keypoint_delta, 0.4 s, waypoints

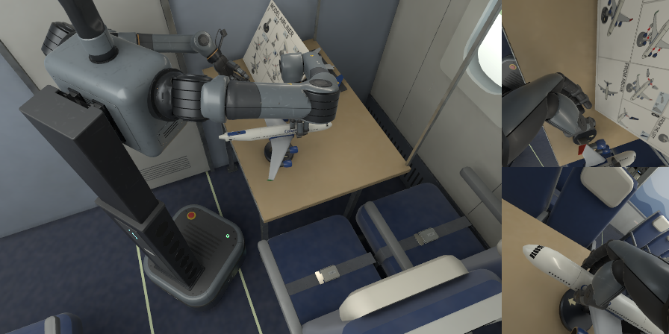R 116 949 782, 0 100 0, 15 0 -99, 35, tips 15 20 123, 26 71 125, 6 72 124, -13 41 58. L -78 952 1041, 83 16 -54, 8 -98 -16, 17, tips 17 -30 124, 25 -63 125, 6 -63 124, -13 -40 67. Base. Camera 1939, -5 84 55, 100 6 0

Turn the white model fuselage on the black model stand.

R555498498499500486505500517t503525493i499485496m500488496r500500499 L500500500500505501501496499t500501499i500501500m500500500r500500500 B500500499
